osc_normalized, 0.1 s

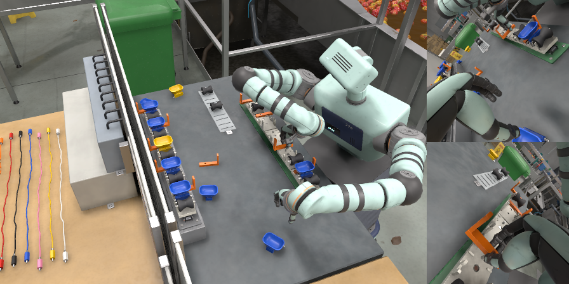R 341 -95 929, 0 -2 -100, -30 -95 2, 9, tips 13 29 104, 18 50 105, 3 50 105. L 607 150 991, 0 0 -100, 33 94 0, 53, tips 13 -6 104, 18 -72 105, 3 -72 105. Base. Camera 1178 563 1904, -44 -59 -68, -79 61 -2

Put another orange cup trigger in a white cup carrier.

[0.001, -0.001, -0.007, 0.000, 0.000, 0.000, 1.00, 0.000, 0.000, 0.000, 0.000, 0.000, 0.000, 0.000, 0.000, 0.000, 0.000, -0.003, 0.001, 0.000, 0.000, 0.000, -0.32, 0.000, 0.000, 0.000, 0.000, 0.000, 0.000, 0.000, 0.000, 0.000, 0.000, 0.000, 0.000]
